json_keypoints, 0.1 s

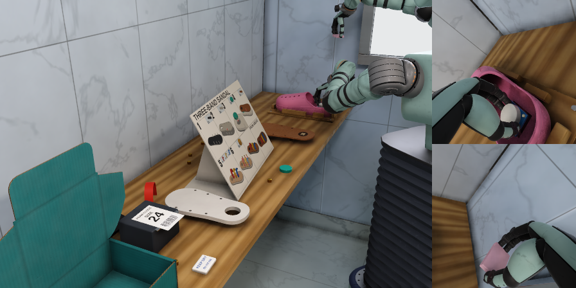R 682 -63 358, 0 0 -100, 97 -24 0, 41, tips 13 11 105, 20 64 105, 6 64 105. L 625 36 61, 0 0 -100, -93 -38 0, 28, tips 12 -19 104, 20 -59 105, 5 -60 106. Base. Camera -906 1267 695, 84 -38 -40, -42 -91 -2
{"right": {"points": [682.3, -63.8, 478.1, 652.6, -56.2, 358.1, 711.9, -70.8, 358.1], "thumb": [12.8, 10.5, 104.6], "index": [20.0, 64.4, 105.4], "middle": [5.7, 64.0, 105.3]}, "left": {"points": [624.7, 35.5, 180.6, 602.5, 26.7, 60.6, 647.1, 44.9, 60.6], "thumb": [12.2, -18.7, 104.3], "index": [19.9, -58.9, 105.0], "middle": [5.1, -60.1, 105.7]}, "base": [0.0, 0.0, 0.000]}

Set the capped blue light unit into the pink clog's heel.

{"right": {"points": [682.2, -63.7, 478.2, 659.6, -58.1, 358.2, 704.8, -69.2, 358.2], "thumb": [13.3, 20.6, 103.5], "index": [19.1, 60.8, 105.1], "middle": [5.2, 58.1, 104.0]}, "left": {"points": [624.7, 34.8, 177.8, 609.5, 28.9, 57.8, 640.1, 41.4, 57.8], "thumb": [12.3, -28.7, 102.4], "index": [19.2, -54.2, 104.1], "middle": [5.1, -54.3, 104.1]}}
